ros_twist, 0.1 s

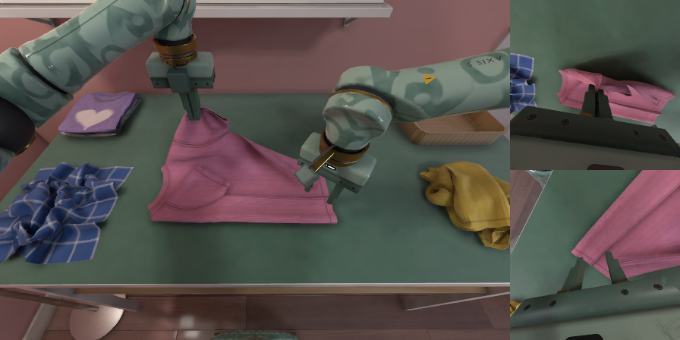R 414 -135 88, 1 0 -100, 57 82 1, 39. L 568 134 167, 0 1 -100, 1 -100 -1, 3. Base. Head 0 52. Camera 180 0 456, 62 0 -78, 0 -100 0

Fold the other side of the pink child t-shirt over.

right_twist: {linear: {x: 0.000, y: 0.000, z: 0.000}, angular: {x: 0.00, y: 0.00, z: 0.00}}
right_gripper: {position: 0.039}
left_twist: {linear: {x: 0.057, y: 0.004, z: -0.037}, angular: {x: 0.00, y: 0.00, z: 0.00}}
left_gripper: {position: 0.005}
cmd_vel: {linear: {x: 0.000, y: 0.000}, angular: {z: 0.00}}
head: {pan: 0.00, tilt: 0.00}
